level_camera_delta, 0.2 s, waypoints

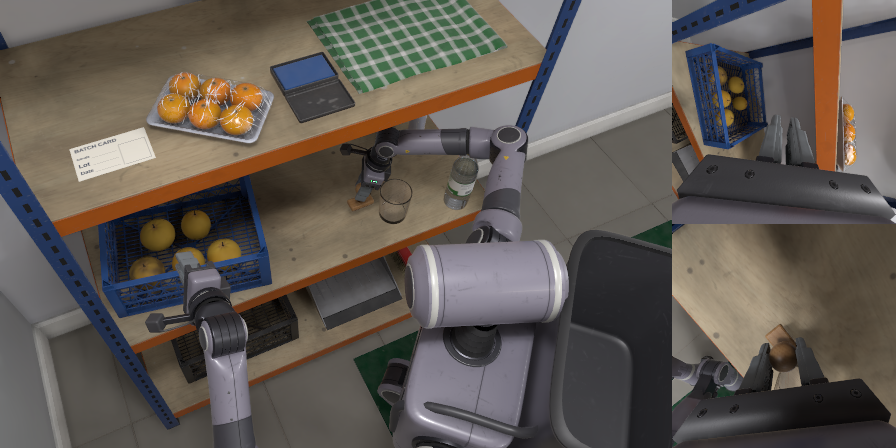R 105 1327 1022, -26 97 1, 5 0 100, 34. L -248 956 565, -46 34 82, 12 -89 44, 12. Camera 1428, 2 82 57, 100 -3 0

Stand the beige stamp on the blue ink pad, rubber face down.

R497497495500499500495
